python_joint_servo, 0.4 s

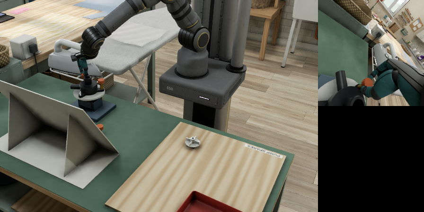R joints 20 28 -14 96 -35 60 106, 385 -320 135, 0 1 -100, -49 -87 -1, 10, tips 14 23 104, 13 55 105, 6 37 56. Torso joints 576. Base. Camera 1377 569 811, -74 -41 -53, -49 87 1
arm.servo_j([0.356, 0.482, -0.239, 1.676, -0.619, 1.051, 1.850])
arm.gripper.move(0.010)
arm.move_thumb(0.014, 0.023, 0.104)
arm.move_index(0.013, 0.055, 0.105)
arm.move_middle(0.006, 0.037, 0.056)
torso.move(0.576)
base.move(0.000, 0.000, 0.000)

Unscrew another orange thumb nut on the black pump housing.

arm.servo_j([0.583, 0.225, -0.137, 2.039, -0.671, 0.354, 1.001])
arm.gripper.move(0.000)
arm.move_thumb(0.013, 0.036, 0.100)
arm.move_index(0.015, 0.044, 0.102)
arm.move_middle(0.006, 0.038, 0.053)
